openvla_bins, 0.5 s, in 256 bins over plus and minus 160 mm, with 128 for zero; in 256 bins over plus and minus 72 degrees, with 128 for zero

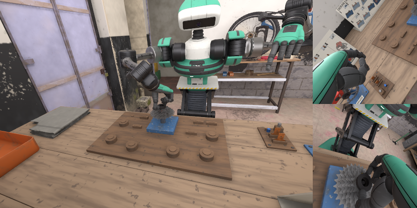R 28 16 670, 11 90 42, 67 -38 64, 23, tips 16 20 107, 16 73 108, 7 43 74, -10 40 66, -21 39 59. L 451 -150 542, 9 90 43, 67 -38 64, 0, tips 33 -78 94, 29 -110 122, 6 -40 64, -10 -38 59, -22 -37 54. Base. Camera 421, -10 -90 -43

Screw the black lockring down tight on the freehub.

128 129 128 127 116 123 12 128 133 126 128 123 124 128 128 126 128 128 126 128 128 127 128 128 128 128 128 128 0 128 128 128 128 128 128 128 128 128 128 128 128 128 128 128 128 128 128
